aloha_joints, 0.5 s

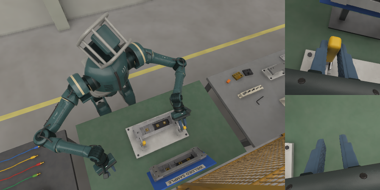R joints 83 64 -76 105 -107 79 40, 530 -324 1016, 42 0 -91, 1 -100 1, 25. L joints 63 51 -64 108 -138 60 44, 594 194 1001, 75 -20 -63, -25 -97 0, 18. Torso joints 403. Base. Camera 655 -239 2067, -34 30 -89, 61 79 3
[1.108, 0.887, -1.126, 1.889, -2.405, 1.043, 0.776, 0.16, 1.450, 1.122, -1.333, 1.831, -1.872, 1.377, 0.700, 0.23, 0.403, 0.000, 0.000, 0.000]

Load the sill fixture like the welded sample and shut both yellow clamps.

[1.058, 0.947, -1.114, 1.989, -2.491, 1.018, 0.841, 0.12, 1.451, 1.126, -1.332, 1.838, -1.873, 1.378, 0.703, 0.23, 0.403, 0.000, 0.000, 0.000]
